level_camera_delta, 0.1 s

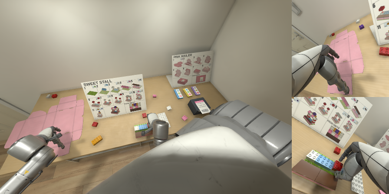R 29 684 283, -5 100 2, -17 -3 99, 23, tips 14 23 134, 17 77 136, 7 47 77, -11 44 68. L -516 633 173, 1 100 0, 65 -1 -76, 72, tips 9 9 133, 16 -111 134, 7 -47 80, -11 -43 71. Base. Head -33 52. Camera 735, 0 79 61, 100 0 0

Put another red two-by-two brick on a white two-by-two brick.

R501482502500500500499t500500500i500500500m499500503r500500503 L511503510500493500486t502490501i500513501m500500500r500500500 B500500500 E501500
